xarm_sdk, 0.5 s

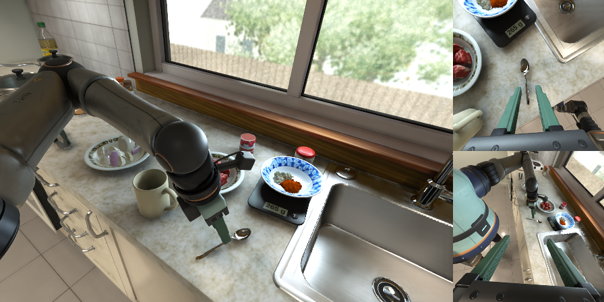R 359 -80 361, -10 74 -66, 96 24 13, 80. L 353 269 78, 31 4 -95, 7 -100 -2, 30. Camera 218 19 456, 39 73 -56, 90 -44 6
right.set_servo_cartesian([359.2, -80.1, 360.8, 168.7, -47.5, 112.5])
right.set_gripper_position(850)
left.set_servo_cartesian([352.7, 269.2, 77.6, -178.7, -17.9, 3.6])
left.set_gripper_position(315)

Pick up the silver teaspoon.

right.set_servo_cartesian([359.0, -80.0, 360.8, 168.7, -47.5, 112.5])
left.set_servo_cartesian([352.3, 270.5, 65.4, -178.9, -18.0, 3.8])
left.set_gripper_position(230)
